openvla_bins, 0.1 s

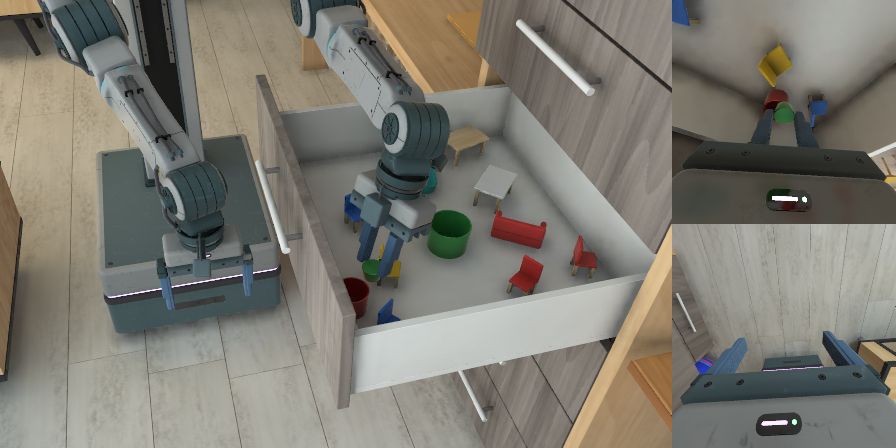R -199 109 1072, -3 74 67, -96 15 -22, 110. L 56 52 975, -22 83 52, 67 51 -53, 30. Camera 1448, 3 -74 -67

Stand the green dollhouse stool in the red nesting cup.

128 128 128 128 128 128 255 125 129 127 128 128 128 65
